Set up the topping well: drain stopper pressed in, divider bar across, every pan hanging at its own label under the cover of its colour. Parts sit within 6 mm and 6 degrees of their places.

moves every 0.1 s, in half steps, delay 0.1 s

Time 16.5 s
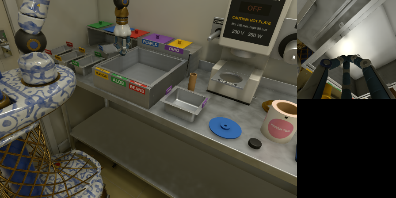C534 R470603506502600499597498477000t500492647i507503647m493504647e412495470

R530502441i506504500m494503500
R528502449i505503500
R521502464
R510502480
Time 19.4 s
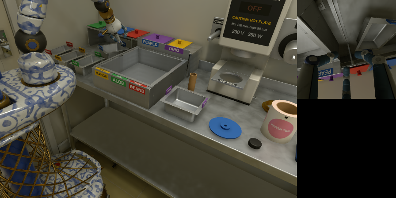C534 R462600549530584546471463588047t500469646i527516646m473516647e408494469

R494500520498478481500
R497498510
R499500502499498497500
hold
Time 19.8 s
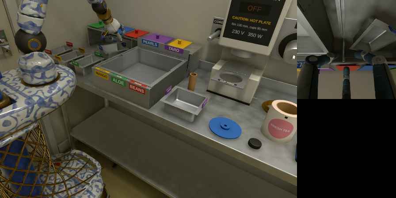C534 R460600554533580550450470581047t500469646i527516646m473516647e407494472

R500500500500500500500
hold
hold
R503498490504510506500
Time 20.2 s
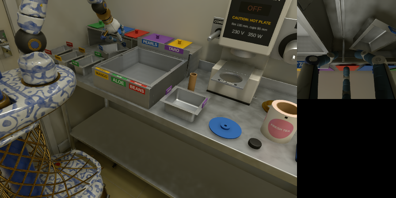C534 R460600555533580550449470581047t500469646i527516646m473516647e407494473

R505496478508522515500
R507496465510534525500
R507496456511544531500
R508496450514550534500
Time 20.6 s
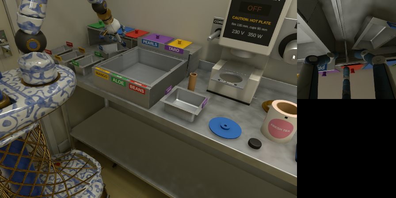C534 R461599550532581549466462586047t500469646i527516646m473516647e407494469

R509496448515552537500
R510496449513554536500
R510496451511554535500
R510494451511554535500
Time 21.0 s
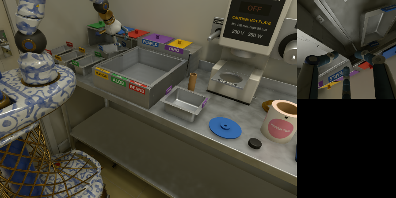C534 R463598539529584546512449585047t500469646i527516646m473516647e407492462

R510494449511554535500
R511496447510556532500
R509496448510556532500
R509496448510558532500
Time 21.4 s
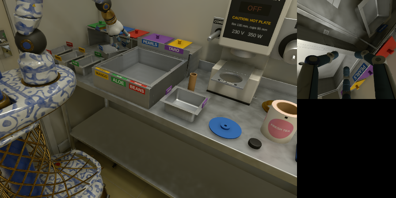C534 R465597528525587542557451567047t500469646i527516646m473516647e404491458

R511494447509558531500
R510494449507558530500
R510496449508556529500
R509496448506558528500
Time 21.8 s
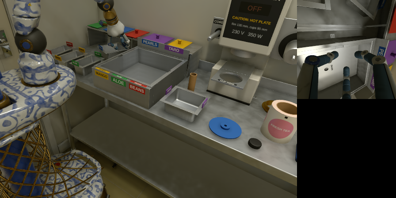C534 R467596517522590538589465531047t500469646i527516646m473516647e400490456

R509496448505558530500
R510496449506558528500
R511496447504560527500
R510496446504560527500
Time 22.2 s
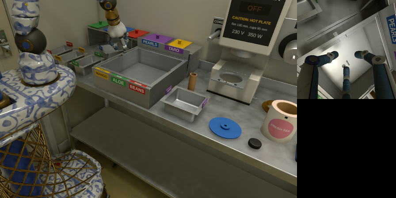C534 R469596505518592534598485488047t500469646i527516646m473516647e398490455

R509498444504560527500
R510498442503562524500
R511498443502562523500
R511498440502562523500
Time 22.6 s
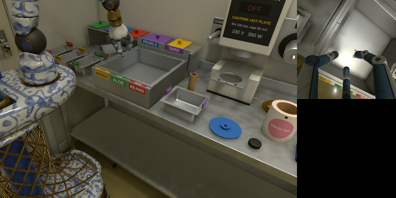C534 R470595493515594530584505445047t500469646i527516646m473516647e398489454

R511500438502562523500
R511502436502562523500
R511502436502562521500
R512502434501562521500
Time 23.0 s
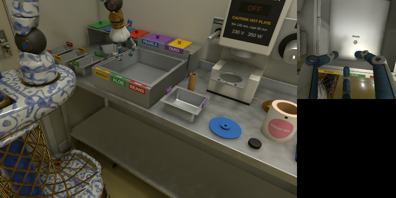C534 R473595480511596526548518414047t500469646i527516646m473516647e399490452

R512502434499562520500
R511504431499562520500
R511504431499564520500
R512504429497564519500e518504482
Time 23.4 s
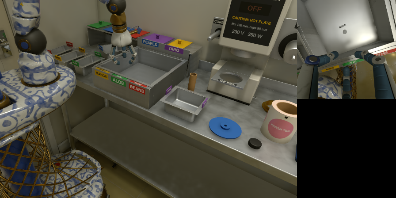C534 R475596465508597522501522403047t500469646i527516646m473516647e402490450

R512502429498564517500
R512504429498564517500
R511504431496562516500
R512504429496564516500
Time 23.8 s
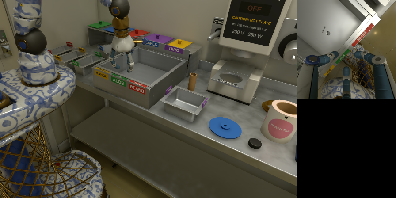C534 R477597450504598519453519414047t500469646i527516646m473516647e406491447

R512502429496564516500
R512504429494564515500
R511504431493564514500
R511504431494564512500
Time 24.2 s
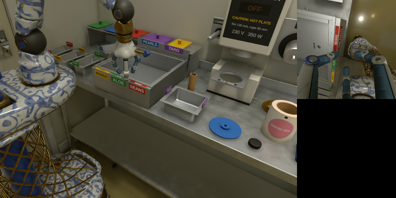C534 R479597434501599515417509445047t500469646i527516646m473516647e412493445

R512504429494564512500
R512504432494562512500
R511504438493556510500
R508502454495542506500
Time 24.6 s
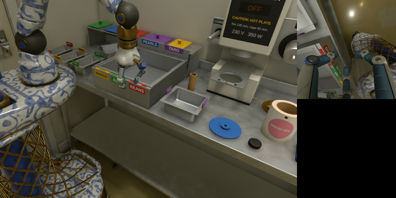C534 R482598419498599511401499490047t500469646i527516646m473516647e419496442

R504502471495528504500
R501500485496514503500
R500500496
hold
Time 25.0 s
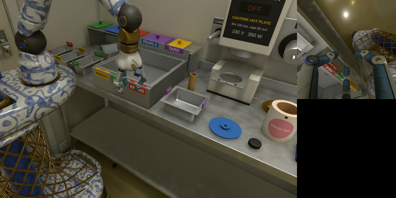C534 R483599412496600509401495513047t500469646i527516646m473516647e423498441

R500500500500500500500
hold
B499499501
B497496503
B495492506
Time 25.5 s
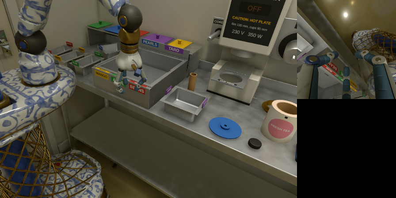C534 R483599412496600509401495513047t500469646i527516646m473516647e423498441

B493489508
B490486510
B488484513
B487481515
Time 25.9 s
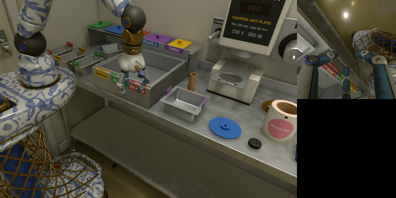C534 R486599409496600509401495510047t500469646i527516646m473516647e425498437

B485478517
B483475518
B481473520
B480471522
